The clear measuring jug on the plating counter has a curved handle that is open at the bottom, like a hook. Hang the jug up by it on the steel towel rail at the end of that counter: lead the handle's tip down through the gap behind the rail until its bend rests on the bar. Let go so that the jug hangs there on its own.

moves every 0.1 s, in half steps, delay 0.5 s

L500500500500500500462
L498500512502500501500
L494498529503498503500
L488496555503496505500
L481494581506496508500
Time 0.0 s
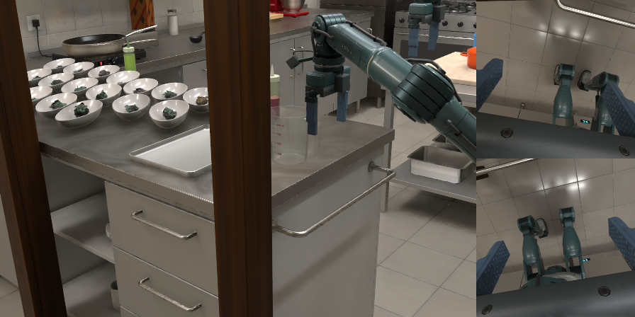C520 R620575634500600500565500576110e688548618 L546602559501600499564500576110e577566494

L477494598509494511500
L476496603511492512500e512500588
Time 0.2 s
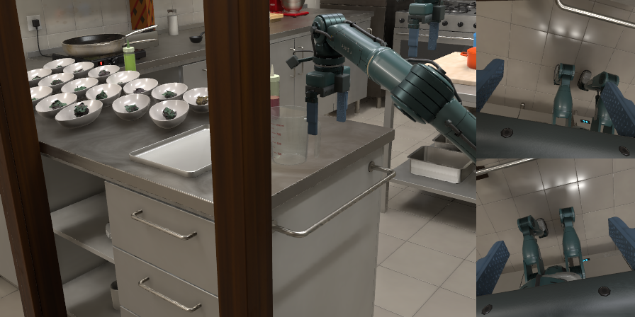C520 R620575634500600500565500576110e688548618 L546602560500600500564500576099e577566494

L476498603511492512500e516504590
L474498601512492513500e516512590
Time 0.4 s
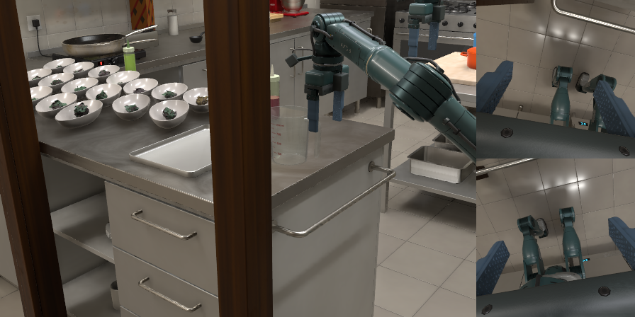C520 R620575634500600500565500576110e688548618 L545602563499600501564500577085e577566496

L473500603515492516500e517520588
L471504602517490517500
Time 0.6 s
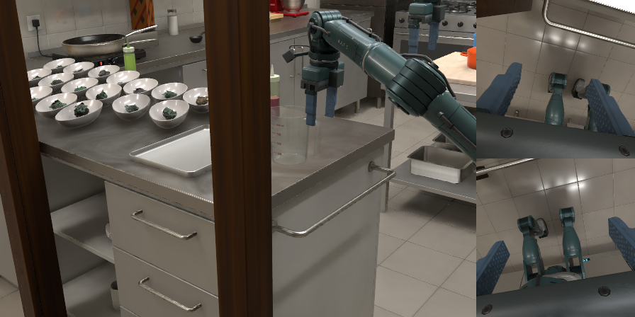C520 R620575634500600500565500576110e688548618 L542601575495600504562500579072e577566508

L470508598520488520500
L465516594523486525500
